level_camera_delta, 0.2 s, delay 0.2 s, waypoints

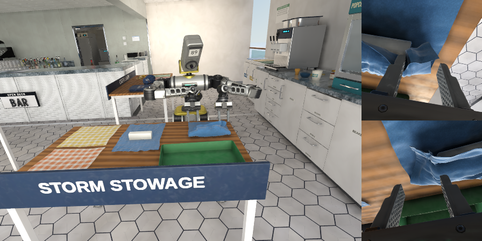R 57 486 1200, 0 82 -57, 100 0 0, 51. L 262 495 1190, -1 94 -35, 100 0 -2, 45. Base. Camera 1377, -2 38 93, 100 6 0

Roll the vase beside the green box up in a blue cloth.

R479478494503477502507 L494472500516515498506 B499500500
